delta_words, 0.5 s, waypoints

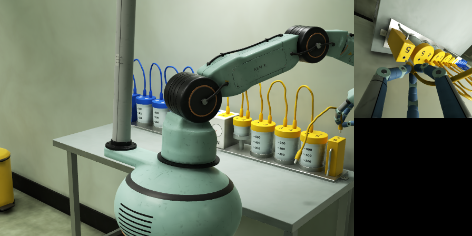R 574 471 1649, -38 83 41, -59 -56 58, 8, tips 0 -13 144, 11 5 146, -10 5 145. Base. Camera 676, 0 27 96, 100 0 0

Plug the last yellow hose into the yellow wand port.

R left 1 down 11 away 2 tipnear 5 ccw 1 tipright 1 open 10t500520488i471484477m528484477 B500500500
